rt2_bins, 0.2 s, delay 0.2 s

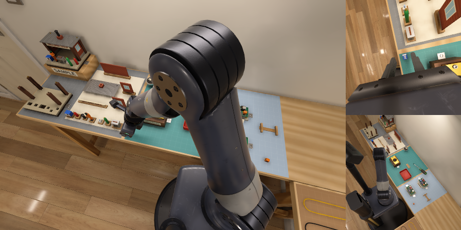R 248 438 71, -3 43 -90, 100 6 -1, 42. Base. Head 14 60. Camera 5 171 706, 49 12 -86, 24 -97 0

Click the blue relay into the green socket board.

0 128 130 117 128 128 128 158 128 128 128 128 128
